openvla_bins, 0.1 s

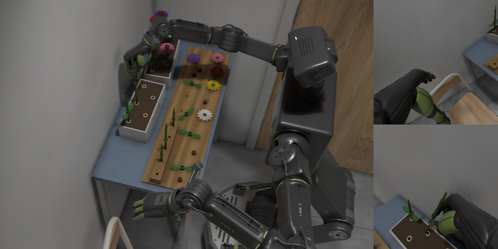R -205 -188 1710, -4 88 47, -100 -2 -4, 0, tips 16 37 124, 17 55 126, 6 45 63, -10 43 56, -22 42 51. L -83 261 1283, -5 60 80, 97 23 -11, 96, tips 15 12 123, 21 -106 124, 4 -106 125, -13 -107 122, -28 -104 102. Base. Camera 2254, 5 -60 -80

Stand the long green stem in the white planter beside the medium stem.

127 128 130 128 128 128 1 128 128 128 128 128 128 128 128 128 128 128 128 128 128 128 128 128 128 128 128 128 255 128 128 128 128 128 128 128 128 128 128 128 128 128 128 128 128 128 128
